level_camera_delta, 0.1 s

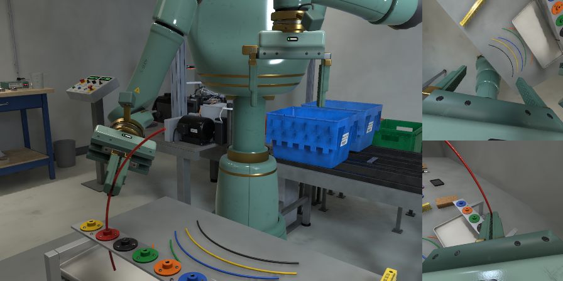R -155 207 550, 5 34 -94, -92 -35 -17, 3. L 138 89 671, 0 100 0, -100 0 4, 110. Camera 404, 0 24 97, 100 0 0

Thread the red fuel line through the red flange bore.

R494513507487494493497 L500500500
